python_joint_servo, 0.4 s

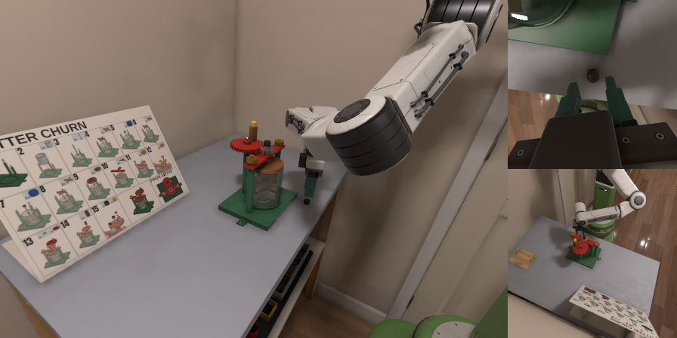R joints -83 66 124 128 -50 -82 -76, 556 38 54, 0 0 -100, 36 -93 0, 36. Torso joints 580. Base. Camera 359 724 472, 45 -76 -46, -84 -53 6
arm.servo_j([-1.444, 1.149, 2.155, 2.233, -0.873, -1.427, -1.335])
arm.gripper.move(0.036)
torso.move(0.580)
base.move(0.000, 0.000, 0.000)

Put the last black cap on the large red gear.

arm.servo_j([-1.446, 1.127, 2.190, 2.189, -0.840, -1.393, -1.319])
